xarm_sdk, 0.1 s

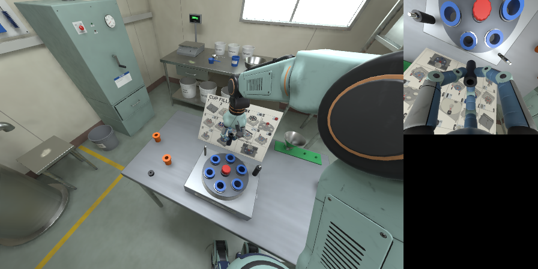R 463 112 235, 0 -1 -100, 43 90 -1, 17, tips 0 -17 145, 14 8 145, -14 8 145. Base. Camera 51 216 706, 66 5 -75, 7 -100 0
arm.set_servo_cartesian([463.0, 112.2, 234.6, -179.3, 0.2, 154.7])
arm.set_gripper_position(99)
arm.move_thumb(0.0, -16.6, 145.3)
arm.move_index(13.8, 7.8, 144.8)
arm.move_middle(-14.2, 8.3, 145.1)
base.move(0.0, 0.0, 0.0)

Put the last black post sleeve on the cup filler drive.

arm.set_servo_cartesian([463.3, 164.9, 237.6, -179.7, 0.0, 154.8])
arm.set_gripper_position(10)
arm.move_thumb(0.0, 5.6, 132.3)
arm.move_index(-12.0, -7.2, 126.9)
arm.move_middle(12.6, -8.7, 125.1)
base.move(0.0, 0.3, 0.0)
